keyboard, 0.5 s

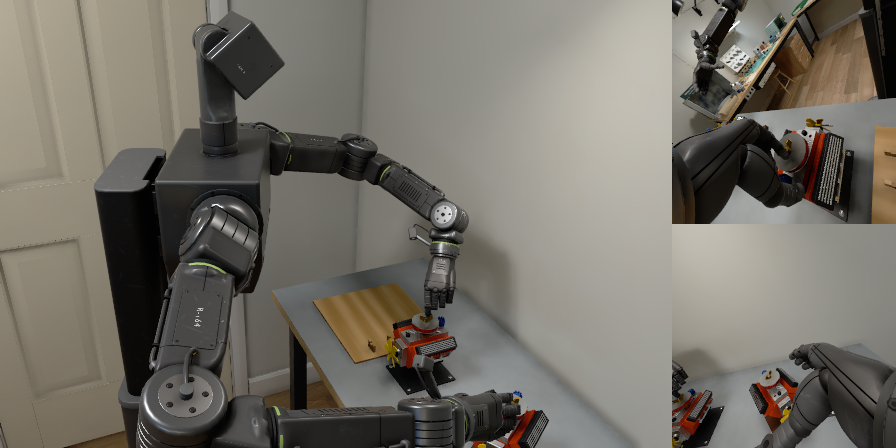R 216 664 722, -2 59 81, 100 -1 3, 81, tips 12 -21 97, 17 101 98, 3 101 98, -11 101 96, -23 96 79. L 224 780 1131, 0 100 -1, 26 1 97, 22, tips 13 -13 104, 14 -58 105, 5 -37 62, -8 -34 55, -18 -33 50. Base. Camera 940, 1 45 89, 100 -2 0

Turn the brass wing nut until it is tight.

L> s1 z19 index -2 -7 -3
